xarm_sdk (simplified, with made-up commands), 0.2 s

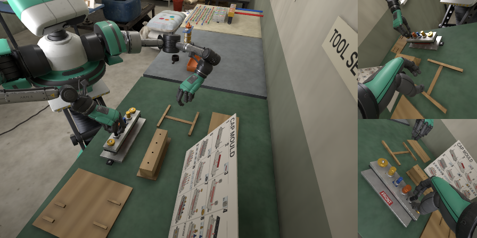R 401 31 112, 3 1 -100, 53 85 2, 21, tips 15 29 124, 23 65 126, 7 65 126, -10 40 58, -22 41 52. L 435 367 134, -1 -1 -100, 0 100 -1, 31, tips 15 -24 125, 24 -70 126, 7 -70 126, -10 -40 66, -21 -39 60. Base. Camera 968 -104 702, -56 46 -70, 60 80 4
right.set_servo_cartesian([400.9, 30.7, 112.2, 178.8, 1.3, 147.9])
right.set_gripper_position(183)
right.move_thumb(15.4, 29.1, 124.4)
right.move_index(23.4, 64.8, 125.6)
right.move_middle(6.8, 64.7, 125.8)
right.move_ring(-9.7, 40.5, 57.9)
right.move_little(-22.1, 41.0, 51.6)
left.set_servo_cartesian([434.7, 367.1, 134.1, -179.7, -0.6, -179.9])
left.set_gripper_position(278)
left.move_thumb(15.0, -23.6, 124.6)
left.move_index(23.5, -69.9, 125.8)
left.move_middle(6.7, -70.0, 125.6)
left.move_ring(-9.9, -40.3, 66.0)
left.move_little(-21.5, -38.8, 59.6)
base.move(0.0, 0.0, 0.0)

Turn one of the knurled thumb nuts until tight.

right.set_servo_cartesian([400.9, 31.3, 113.2, 178.7, 1.3, 147.9])
right.set_gripper_position(192)
right.move_thumb(15.5, 29.1, 124.3)
right.move_index(23.4, 65.7, 125.6)
right.move_middle(6.8, 65.6, 125.9)
right.move_ring(-9.8, 40.4, 62.2)
right.move_little(-21.0, 39.9, 56.9)
left.set_servo_cartesian([434.7, 367.1, 134.0, -179.7, -0.6, -179.9])
left.move_thumb(15.2, -23.6, 124.6)
left.move_middle(6.7, -70.6, 125.6)
left.move_little(-20.9, -39.0, 58.9)
